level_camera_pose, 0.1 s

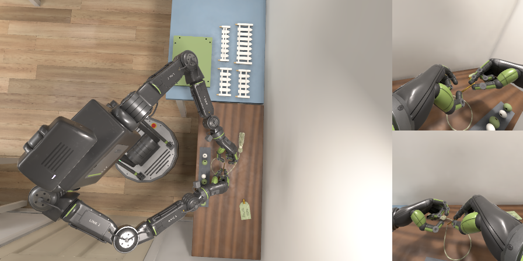R 134 1131 -75, 28 65 70, 96 -19 -21, 0, tips 15 38 124, 16 54 126, 7 44 68, -10 41 60, -22 40 54. L 150 1154 -36, -9 58 -81, -95 20 24, 8, tips 17 -30 107, 18 -64 108, 7 -44 74, -10 -41 65, -21 -39 58. Base. Camera 1263, 0 99 11, 100 0 0
R533783231528565570596481479000t500500500i500500500m500500500r500500500l500500500 L538788241491558419405520524008t500500500i500500500m500500500r500500500l500500500 B500500500

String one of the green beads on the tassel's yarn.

Rt501504498i501495498r500500501l501501501 L538789242490552415404518522009t500501500r500501501l500500501
